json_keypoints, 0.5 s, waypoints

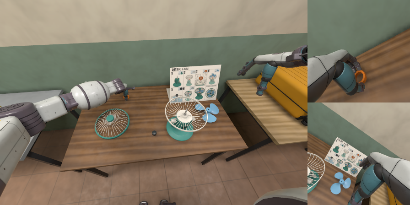R 551 -497 415, 0 0 -100, 100 0 0, 119, tips 21 -14 152, 30 130 154, 6 130 155. L 842 189 50, 1 0 -100, -99 -17 -1, 42, tips 22 -26 153, 34 -89 155, 9 -89 154. Camera 169 -5 760, 64 -5 -77, -7 -100 0
{"right": {"points": [550.9, -497.0, 534.6, 481.0, -496.9, 414.8, 620.0, -496.8, 414.5], "thumb": [21.3, -13.6, 151.9], "index": [29.9, 129.6, 153.6], "middle": [5.7, 130.3, 154.5]}, "left": {"points": [841.0, 189.0, 170.3, 811.2, 183.6, 50.0, 872.7, 194.0, 50.5], "thumb": [21.5, -26.3, 152.9], "index": [33.7, -89.0, 154.5], "middle": [8.8, -89.3, 154.4]}}

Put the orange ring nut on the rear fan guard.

{"right": {"points": [550.6, -497.2, 534.4, 480.8, -497.0, 414.6, 619.8, -497.0, 414.2], "index": [30.0, 129.5, 153.6]}, "left": {"points": [750.3, 68.1, 277.9, 728.0, 62.8, 157.8, 774.6, 72.4, 158.1], "thumb": [22.7, -42.5, 149.8], "index": [32.6, -80.3, 153.3], "middle": [8.7, -81.0, 152.1]}}
